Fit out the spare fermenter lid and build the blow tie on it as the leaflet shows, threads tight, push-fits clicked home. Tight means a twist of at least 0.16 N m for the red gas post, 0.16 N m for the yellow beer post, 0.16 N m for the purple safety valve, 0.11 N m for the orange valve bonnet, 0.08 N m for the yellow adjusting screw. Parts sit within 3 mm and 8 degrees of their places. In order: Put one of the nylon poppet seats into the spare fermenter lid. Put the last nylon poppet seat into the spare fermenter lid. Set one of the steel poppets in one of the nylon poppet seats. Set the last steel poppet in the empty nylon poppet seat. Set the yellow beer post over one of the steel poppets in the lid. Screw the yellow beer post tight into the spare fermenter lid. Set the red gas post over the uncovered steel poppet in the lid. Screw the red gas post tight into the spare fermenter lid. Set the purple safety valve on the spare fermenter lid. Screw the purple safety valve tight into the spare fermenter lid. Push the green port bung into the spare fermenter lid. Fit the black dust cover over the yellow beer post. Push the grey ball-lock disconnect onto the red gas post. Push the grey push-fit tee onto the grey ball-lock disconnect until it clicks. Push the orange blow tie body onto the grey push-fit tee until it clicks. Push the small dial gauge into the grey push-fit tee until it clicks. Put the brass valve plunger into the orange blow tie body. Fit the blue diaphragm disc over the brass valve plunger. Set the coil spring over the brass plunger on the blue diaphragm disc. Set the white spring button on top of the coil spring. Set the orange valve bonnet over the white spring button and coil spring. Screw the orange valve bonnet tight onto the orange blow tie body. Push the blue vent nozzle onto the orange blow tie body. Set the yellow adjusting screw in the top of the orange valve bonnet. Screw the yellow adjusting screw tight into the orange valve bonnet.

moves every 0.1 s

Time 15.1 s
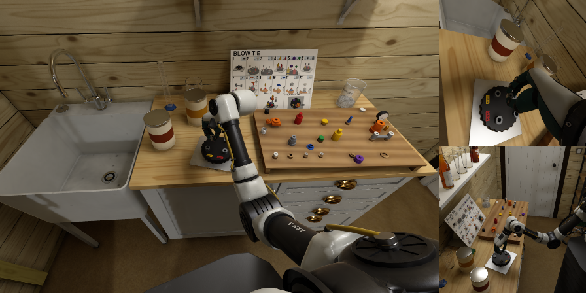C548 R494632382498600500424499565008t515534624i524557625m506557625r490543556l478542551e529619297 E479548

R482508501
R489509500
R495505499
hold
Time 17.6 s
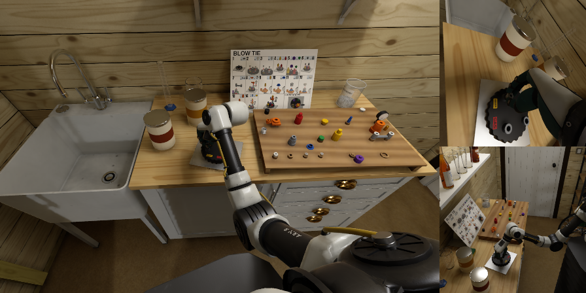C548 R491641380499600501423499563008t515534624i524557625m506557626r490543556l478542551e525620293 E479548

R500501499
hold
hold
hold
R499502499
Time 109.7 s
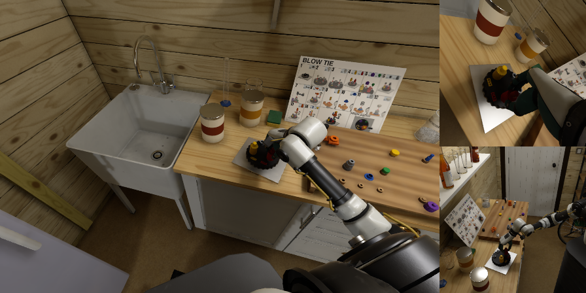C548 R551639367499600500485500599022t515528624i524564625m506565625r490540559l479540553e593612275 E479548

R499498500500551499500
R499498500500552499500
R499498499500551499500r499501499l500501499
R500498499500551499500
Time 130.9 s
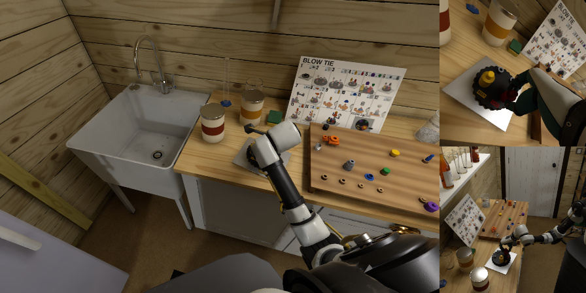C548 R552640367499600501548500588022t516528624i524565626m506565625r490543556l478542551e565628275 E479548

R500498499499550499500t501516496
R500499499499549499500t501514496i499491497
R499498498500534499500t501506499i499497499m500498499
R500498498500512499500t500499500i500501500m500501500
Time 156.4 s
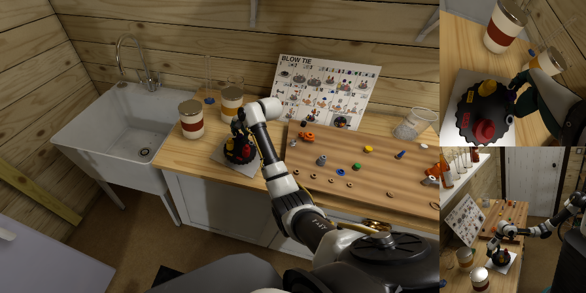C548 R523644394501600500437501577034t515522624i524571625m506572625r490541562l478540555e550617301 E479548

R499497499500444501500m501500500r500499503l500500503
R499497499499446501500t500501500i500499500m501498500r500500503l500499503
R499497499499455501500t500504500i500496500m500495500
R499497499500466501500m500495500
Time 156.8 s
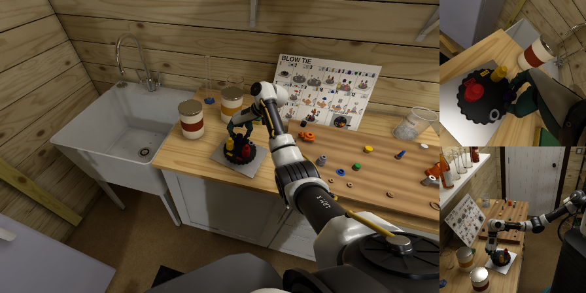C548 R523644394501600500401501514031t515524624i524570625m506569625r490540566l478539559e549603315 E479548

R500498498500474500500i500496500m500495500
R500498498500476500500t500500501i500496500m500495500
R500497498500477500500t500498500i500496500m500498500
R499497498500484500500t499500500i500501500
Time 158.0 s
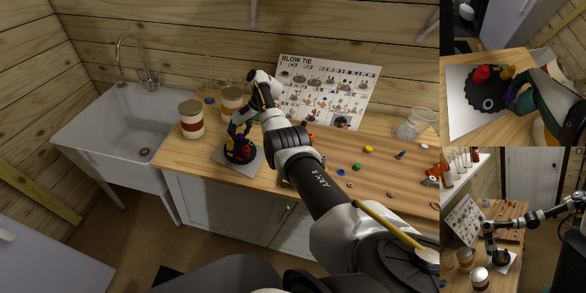C548 R524644394500600499404500472022t515528624i524565625m506564625r490540560l479540555e542586326 E479548

R500496496l500501498
Rr500501498l500501498
hold
Rt502512497r500501499l500501498
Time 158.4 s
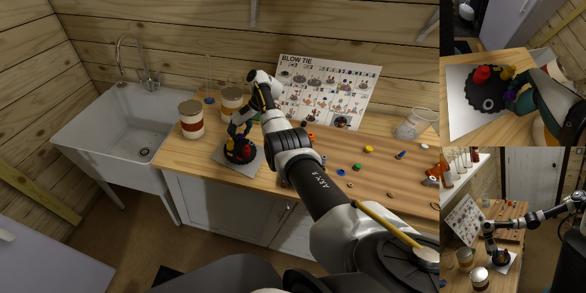C548 R524644393500600499404500473022t514527624i523565625m506564625r490541557l478541552e542587325 E479548

Rt502513496i499494498m500492497r499501499
Rt502515496i499493498l500501499
R500497497501505500500r500501499
R500497498501514499500r500502499
R500497497500522499500t502512497i499495499m500493497
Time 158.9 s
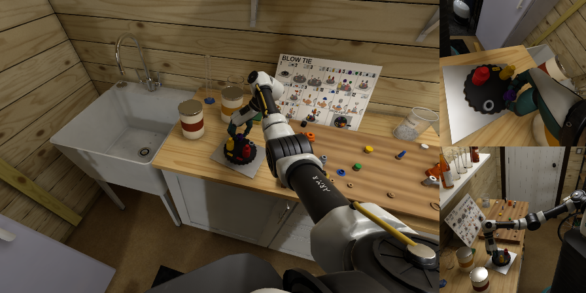C548 R524644393501600500402501480022t514528624i523565625m506564625r490542556l478542551e544592322 E479548

R500497497500526500500t503513497i499493499m500492497
R500497498500528501500t503514496i499493498
R500497498500536500500m500491496
R499497498501546500500
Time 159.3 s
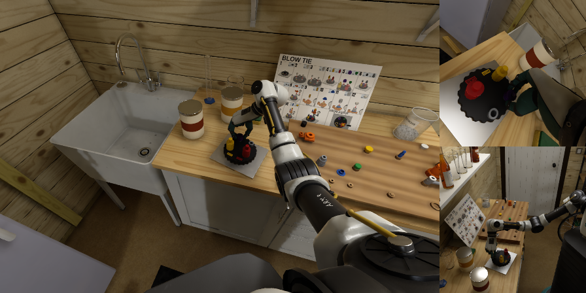C548 R524644393501600499402501522022t514528624i523565625m506564625r490543556l478542551e551606312 E479548

R499497497501553500500
R499497497501557500500
R499497498501558500500
R499497498501559500500
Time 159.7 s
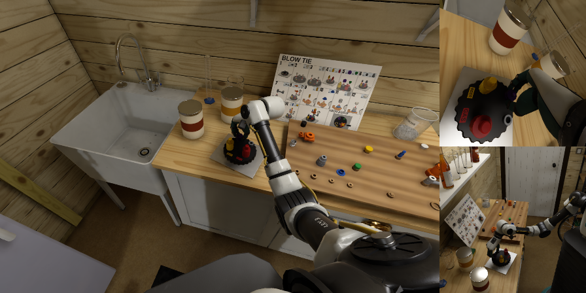C548 R524644393500600499445501584021t514529624i523565625m506565625r490543556l478542551e549619299 E479548

R499497498501559500500
R499497498500558499500
R499497499500559499500
R499497499500559499500t502511497m500491497
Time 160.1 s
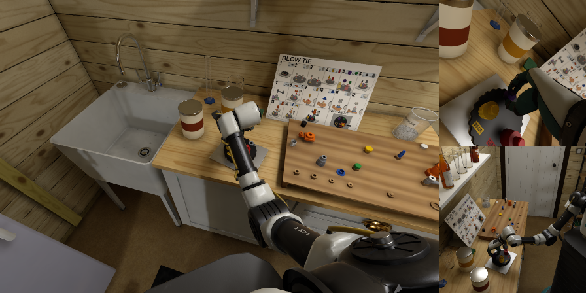C548 R524644393499600499525501597021t515529624i524566625m506564625r490543556l478542551e532621295 E479548

R499497499501542498500t500505499i500497499m500496499
Rt499500500i500501500m500501500
R499497499500488499500t500498500i500503500m500503500
R499497498499461500500t500497500i500505500m500505500
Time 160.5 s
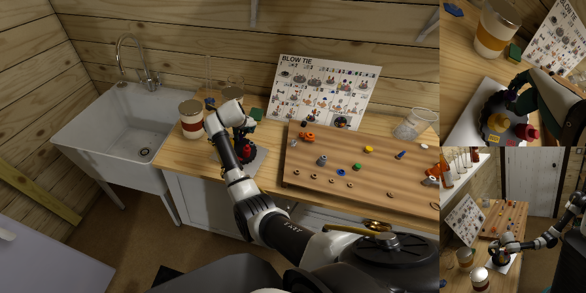C548 R524644393500600500552500585025t515527624i524567625m506566625r490543556l478542551e526619297 E479548

R500498498500446500500t500497500
R500498499500443500500i500502500m500503500
R499498499500442500500t500498500i500501500m500503500r500500503l500499501
R498498500500441501500m500502500r500498506l501498505
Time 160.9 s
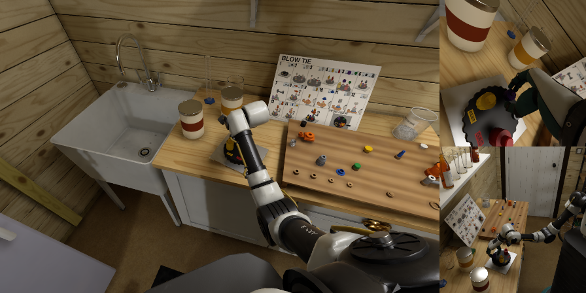C548 R524644394501600499477501597032t515524624i524571625m506571625r490543557l478542551e542621297 E479548

R499499499500441501500r500496505l500498504
R499498499500442501500t500499501r500498505l500500504
R499498499500444501500r500501503l500499504
R499497499499446501500t500499500r500501503l501499504
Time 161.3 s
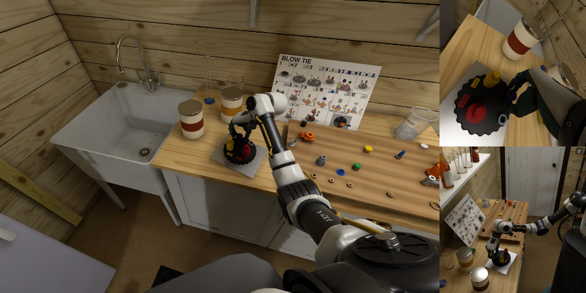C548 R523644394501600500413501550034t515522625i524571625m506572626r490541563l478540557e552612307 E479548

R500497499499452501500t500506500i500496501m500495500r500500503
R499497499500463501500r500499502
R499498498500471500500i500495500m500494500
R499498498500475500500t501500500i500493500m500494500
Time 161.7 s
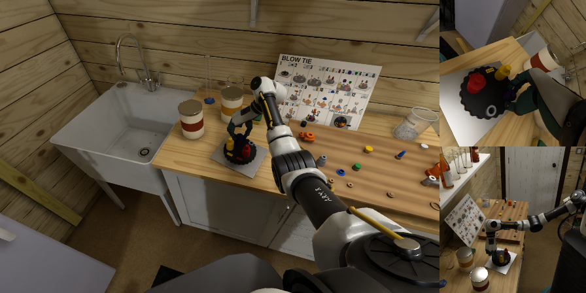C548 R524644393500600500400500496025t515527625i524567626m506567626r490540566l479539559e547598319 E479548

R499497498500476500500i500493500m500497500
R499497497500484500500t500503499i499498499
Rt499511497i499497498m500497498r500500498l500500499
R501498498501508499500t500516496i499496498m500495498r500500497l501500497
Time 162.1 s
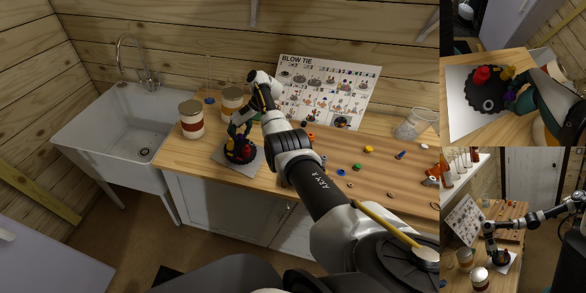C548 R524644393500600500404500473023t516526624i524564625m506565626r490540566l479539559e542588325 E479548

R501498498501519500500m500495498r500500497
R500498498500524500500t500513497i499494499r500500497l501501497
R499498498500525500500m500494497r500500497
R499498498500529500500t502512497i499494498m500493497r500500497l500500498
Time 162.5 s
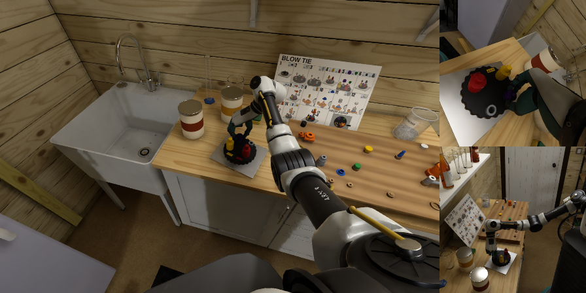C548 R524644393501600500400501502022t514528624i524564626m506565626r490540562l479540555e548600317 E479548

R499498498501540500500r500500497l500500498
R499498498500549500500t503512497l500500498
R499498498500555500500r500501497l500501498
R499498498500557500500t503513497
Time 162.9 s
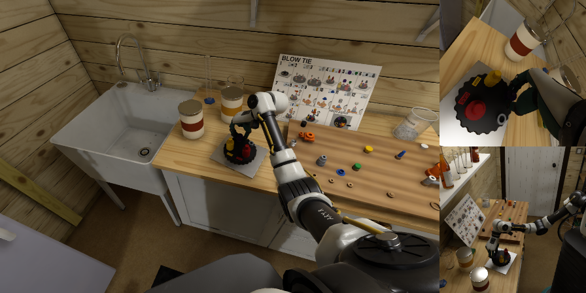C548 R524644393501600499421501562022t514528624i524565625m506566625r490541558l479540553e552614304 E479548

R499498498501559500500t503514496i499493498m499492497l500501499
R499498499501559500500t503516496i499492498m499491497r499501499l500501499
R499498499500559499500t503516495i498491497m500490496
R499498499500559499500r500501499l500501499
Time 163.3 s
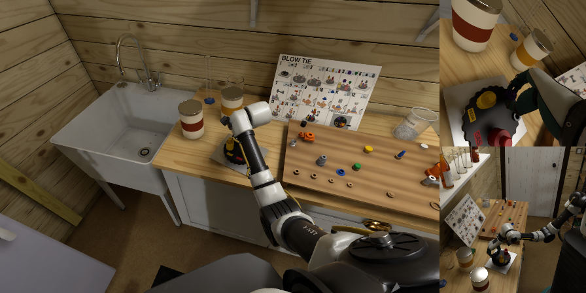C548 R524644394499600500493500600021t515529624i524565625m506565625r490542557l478541551e539622295 E479548

R499498499500558499500r500501499
R499497499500553499500t501511497i499493498m499493498
R499497498500532498500t500504500i500498500m500498500
R500497498500507498500t500499500i500502500m500502500r500499501l500499501
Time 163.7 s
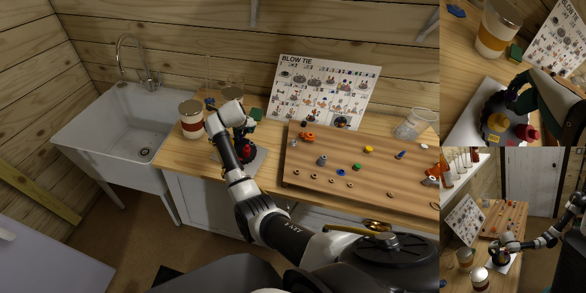C548 R524644393500600500557500582022t515528624i524565625m506566626r490542556l478542551e525618297 E479548

R500498498500476499500t500497500i500504500m500504500
R500498498499454500500t500495500i500505500m500505500
R500498498499444500500t500494500i500505500m500505500r500499502l500500503
R500498499500441500500t500496500m500503500r500499506l501499503
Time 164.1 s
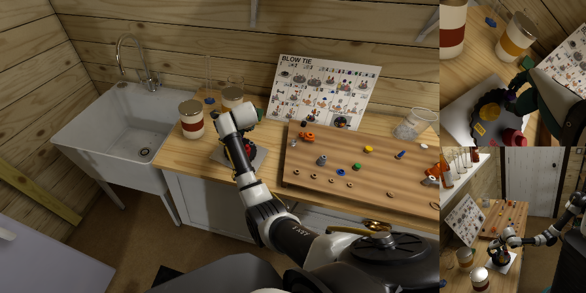C548 R524644394501600499511501599033t515523625i524571625m506571626r490541558l478541552e534621295 E479548

R499499500500440501500t500499500l501497504
R498498499500441501500l501498503
R498497499500441501500r500500502l501499503
R499498499500442501500r500500502
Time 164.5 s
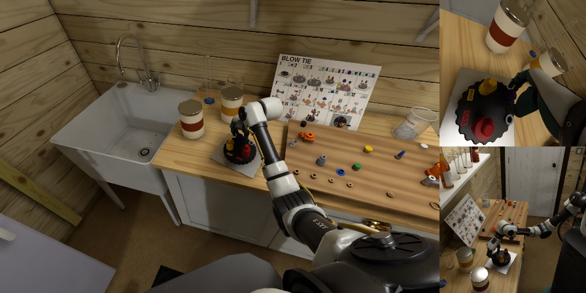C548 R524644393501600500434501575035t515522625i524572625m506572626r490540563l479538557e550617301 E479548

R499497499500443501500r500500502l500500502
R499497499499446501500t500505500i500495500m500495500r500500502l500501502
R499497499499457501500
R498497498500467501500t500505500i500495500m500494500
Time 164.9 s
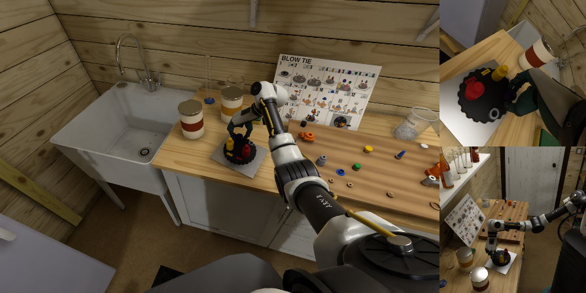C548 R524644394501600500401501512028t515525625i524568625m506569626r490540566l479539559e549603315 E479548

R499497497500473501500t500505500i500495500m500494500
R500497498500475500500t500500499i500495500m500494500
R499497498500479500500i500495500m500499500
R499497498500487500500t500507498i499497499m500496498
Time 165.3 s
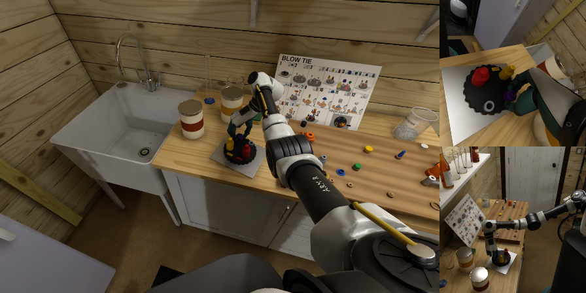C548 R523644393500600500403500476024t516525624i524564626m506565626r490540566l479539560e543589324 E479548

Rt500515497i499496498m500494497r500500497l500500498
Rt501521495i498494498m500492497
Rt500519495i499492497m500492496r500500497l501500497
Rt500517495m500491496r500500497
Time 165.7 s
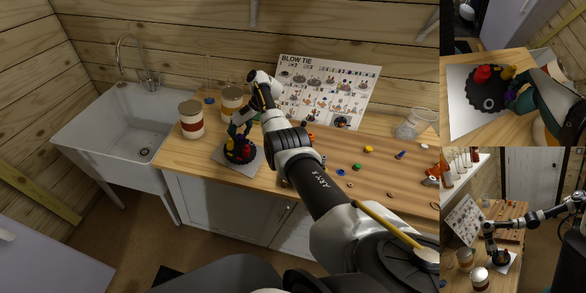C548 R524644393500600500404500472021t516529624i524565625m506565626r490540563l479539557e542587325 E479548

Rr500500497l501501498
R499497497501501500500i498492498r500500497l500500498
R499497498501508500500
R499498498500517500500r500501497l500500498
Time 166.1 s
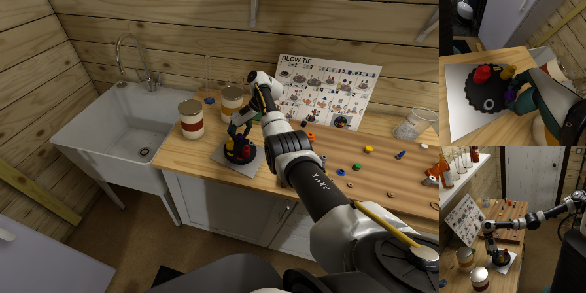C548 R524644393500600500403500476021t515528624i524565625m507565626r490540560l479539555e543590324 E479548

R499498498500523500500
R499497498500525500500t501517495r500501498l500501498
R499498498500528500500
R499498498500537500500r499501499l500501498
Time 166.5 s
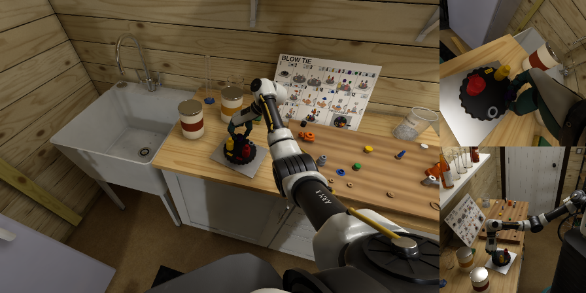C548 R523644393501600500401501511021t515528624i524564625m507565626r490541557l479540552e549603315 E479548

R499498498501547500500
R499498498501554500500
R499498498500557500500t502517495m499490496r500501499l500501500
R499498499500558500500
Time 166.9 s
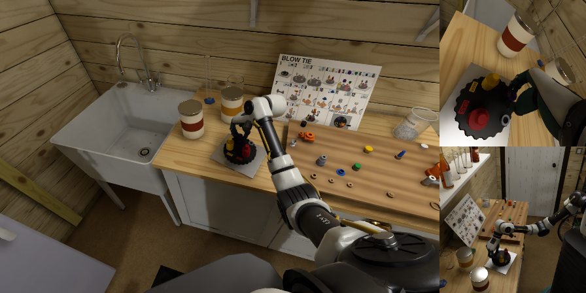C548 R523644393500600499433501574021t514529624i524565625m507565626r490542557l478541551e551617301 E479548

R499498499501558500500
R500498499501558499500
R500498499500558499500
R500498499500558499500
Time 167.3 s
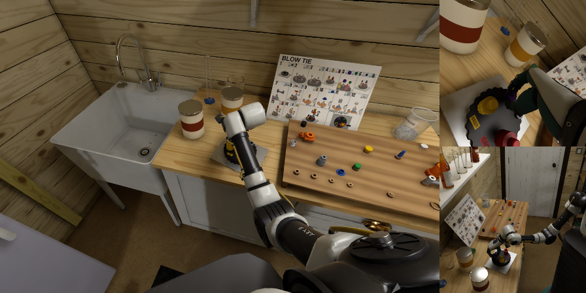C548 R524644394499600500509500600021t515529624i524565625m506565626r490543556l478542551e535622295 E479548

R500498498500556499500t501513496i499493498m500492497
R500497498500537499500t500505499i500497499m500497499
R500497498500513499500t500499500i500501500m500501500
R500498498500482499500t500497500i500503500m500503500
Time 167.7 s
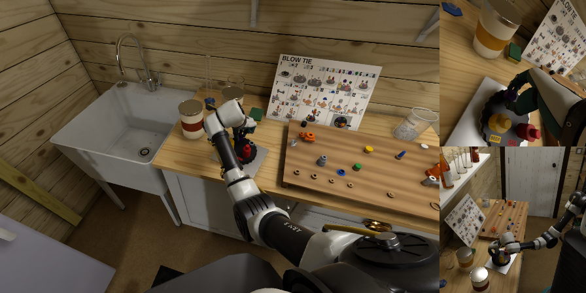C548 R524644393500600500558500582023t515527624i524565625m506566626r490543556l478542551e525618297 E479548

R500498498500457500500t500496500i499505500m500505500
R500498498500445500500t499494500i499506500m500506500r500499504l500500502
R500498499500442500500t500496500i500504500m500504500l501498505
R499498500500442500500t500498500r500497504l500499503
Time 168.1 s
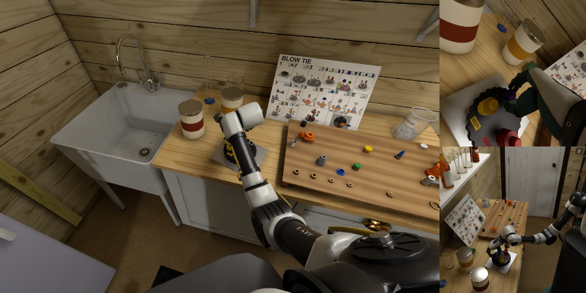C548 R524644394501600500494500600035t515522624i523572625m506572626r490542559l478541553e538622295 E479548

R498498500500441501500r500499505l501498504
R498497499500441501500r500499505l501499504
R499497498500442501500r500501503l501499503
R499497499500444501500r500500502l500500502
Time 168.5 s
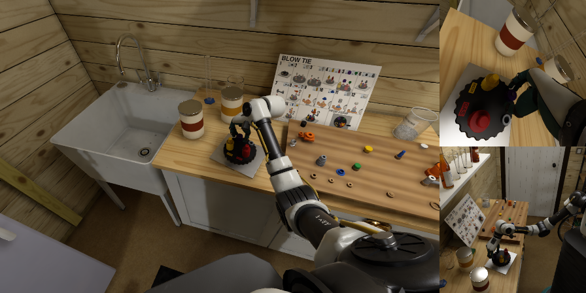C548 R524644393502600500422501563036t515521624i524572625m506572626r490540565l479539558e552615304 E479548

R499497499499446501500t500502500i500497500m500497499
R499497499499454501500t500505500i500495500m500494499
R499497499500465501500i500495500
R499497498500473501500t500504500i500495500m500495500
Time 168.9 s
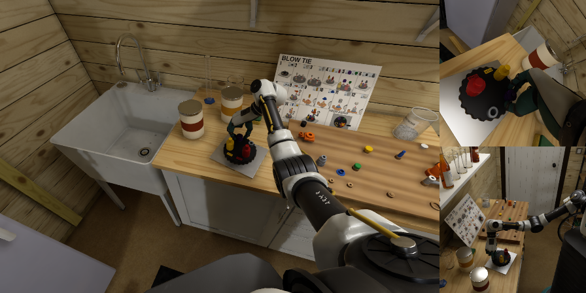C548 R524644393501600500400501503027t515525624i524568625m506567625r490540566l478539559e548600317 E479548

R500497498500476500500t500504500i500495500m500496500
R500497498500477500500t500499500i500495500m500501500
R499497497500485500500t500502499i500498499m500499499
R499497497500496500500t500509497i499495498m500496498r500500499l501500499
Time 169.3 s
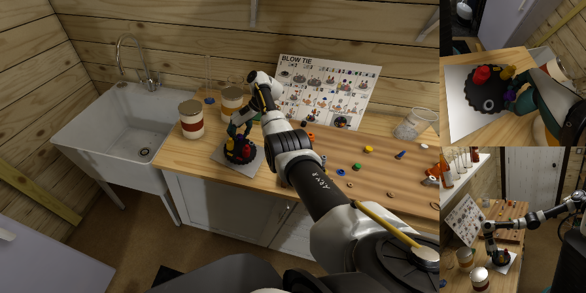C548 R524644393500600500404500473025t515525624i524564626m506566625r490540566l478539559e542587325 E479548

R500499498501509499500t501514497i499495498m500494498r500500497l501500497
R500498498501519499500t500508499i499497500m500497500
R500498498500524500500t501509498i499496499m500497499r500500497l501500497
R500498498500525500500t501510498i499495499m500495499r500500497
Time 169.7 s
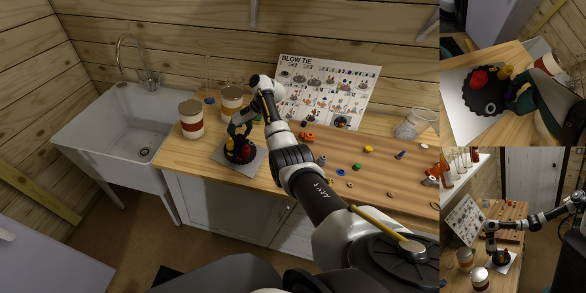C548 R524644393501600500400501494023t514528624i524565626m506566625r490540562l479539556e547598319 E479548

R499498498500529500500t502512497i499494498m500493498l500500498
R499499498500539500500t502511497m499494498r500500497l500500498
R499499498501548500500l500500498
R500498498501553500500t503512497i499494498m500494498r500501497l500501498
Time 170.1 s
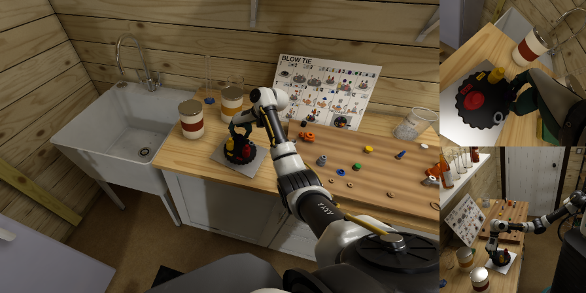C548 R524644393501600500411501545022t514528624i524565625m506565625r490540559l479539554e553611307 E479548

R499498498500555500500t503515496i499492498m500492497l500501498
R499499499500557500500
R499499499500558500500r500501499l500501499
R499498498501558500500
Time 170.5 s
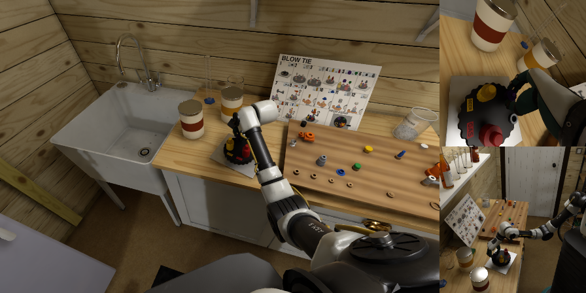C548 R524644394500600500471500596021t515529624i524565625m506565625r490541557l478541552e544621296 E479548

R499499498500558499500
R499499499500559499500i498491497r499501499
R499498499499555499500t501511497i498493498m500494498
R499498498500535499500t500504499i500498499m500498499r500501500
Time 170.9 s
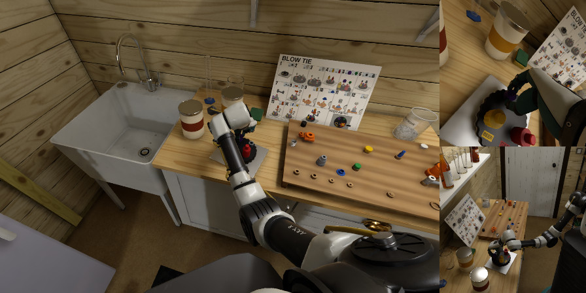C548 R524644394499600500548500588022t516528624i524565625m506565625r490542556l478541551e527619296 E479548

R500498498500510499500t500499500i500501500m500501500r501499501
R500498498499479499500t500497500i500503500m500503500
R500498498499456500500t500495500i500505500m500505500
R500499498500444500500t499494500i500507500m500506500r500499502l500499501
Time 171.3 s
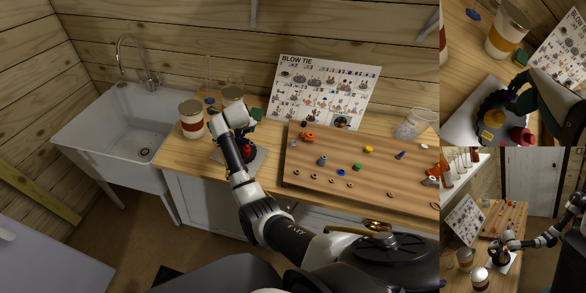C548 R524644393500600499532501595029t516525624i524569625m506569625r491541557l478541551e530620295 E479548

R499498499500441500500t500497500i500504500m500503500r499499506l500498505
R499498500500441500500t500499500l500499504
R498497500500441501500
R498497499500441501500i499499500r500500502l501500502
